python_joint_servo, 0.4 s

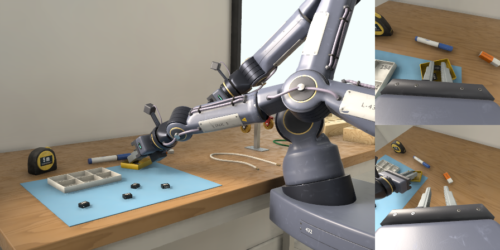R joints 56 -29 -34 137 64 22 76, 129 -538 129, 50 -59 -63, -76 -65 0, 32. L joints -75 97 -29 29 60 23 138, 323 -573 23, 17 -83 -54, -98 -20 0, 17. Torso joints 453. Camera 807 372 280, -57 -81 -15, -82 58 0
right.servo_j([0.972, -0.512, -0.602, 2.391, 1.116, 0.379, 1.328])
right.gripper.move(0.032)
left.servo_j([-1.309, 1.701, -0.512, 0.505, 1.048, 0.393, 2.413])
left.gripper.move(0.017)
torso.move(0.453)

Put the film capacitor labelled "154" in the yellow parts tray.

left.servo_j([-1.303, 1.705, -0.495, 0.508, 1.056, 0.384, 2.394])
left.gripper.move(0.032)
